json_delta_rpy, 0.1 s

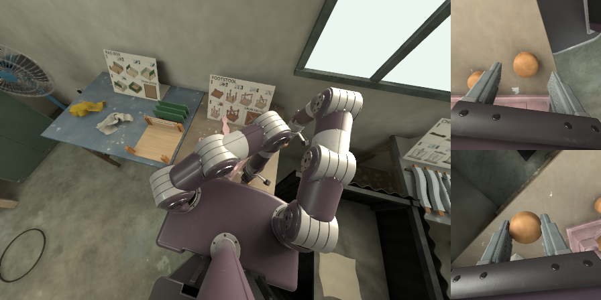R 508 -199 909, 1 0 -100, -83 55 0, 45. L 269 -49 824, 0 0 -100, -83 55 0, 72. Base. Camera 4 15 1669, 44 12 -89, 26 -97 0

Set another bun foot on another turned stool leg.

{"right": {"grip": 0.37}, "left": {"position": {"x": -0.2, "y": -0.1, "z": -10.4}}}
